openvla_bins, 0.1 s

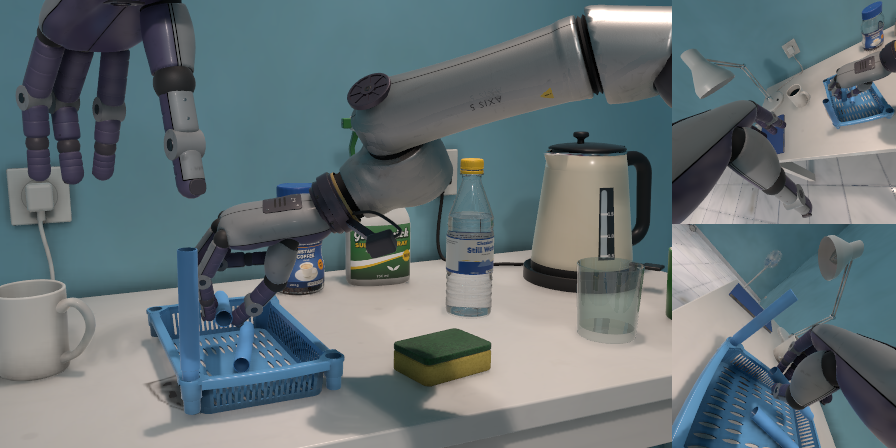R -118 91 766, -39 84 37, -92 -32 -25, 14, tips 17 37 137, 24 67 137, 6 66 137, -11 28 72. L -132 -36 471, 1 98 18, 72 12 -68, 106, tips 17 12 136, 28 -115 137, 5 -116 138, -18 -116 134. Camera 310, -1 -98 -18

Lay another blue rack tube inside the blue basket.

128 138 129 129 127 127 1 128 128 128 128 128 128 128 128 128 128 128 128 128 128 128 128 128 128 255 128 128 128 128 128 128 128 128 128 128 128 128
